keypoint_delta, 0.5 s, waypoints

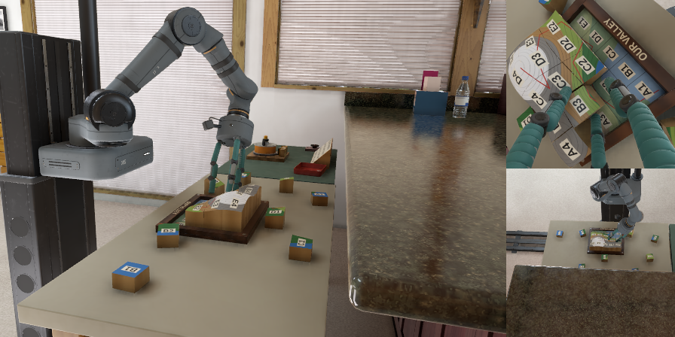R -64 296 998, -11 87 -47, -97 0 23, 60. Base. Camera 361, 1 23 97, 100 -4 0

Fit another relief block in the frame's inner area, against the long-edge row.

R499500496501499501501499501
